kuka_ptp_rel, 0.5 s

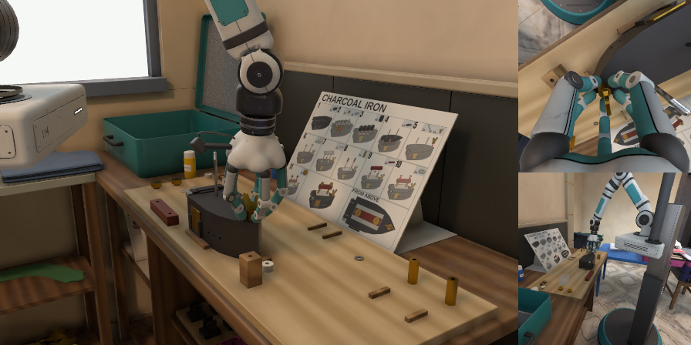R joints -4 32 124 17 29 -44, 467 67 115, -6 13 -99, 84 55 2, 28, tips 0 -22 147, 21 -7 146, 13 18 147, -13 18 147, -21 -7 147. Torso joints 768. Base. Camera 398 -746 428, 10 95 -29, 99 -10 -1

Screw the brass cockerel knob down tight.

PTP_REL {A1 -0.09, A2 -0.07, A3 0.01, A4 -0.38, A5 -0.14, A6 -57.15}
GRIP(28.2)
